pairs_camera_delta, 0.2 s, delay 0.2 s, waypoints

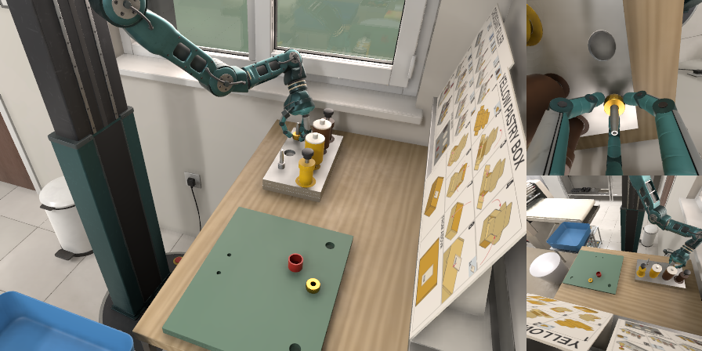R 117 -142 1393, 0 79 61, -47 -54 70, 33, tips 0 -26 152, 21 12 152, -21 12 152. Base. Camera 810, -1 -79 -61

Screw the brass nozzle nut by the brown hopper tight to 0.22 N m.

position x=+0 y=+0 z=+0 rotation rx=+0.2 ry=-36.8 rz=-28.8 grip=+3 thumb thumb_x=+0 thumb_y=+0 thumb_z=-1 index index_x=+2 index_y=+0 index_z=+0 middle middle_x=-2 middle_y=+1 middle_z=+0 | base forward=+0 left=+0 turn_left=+0.0
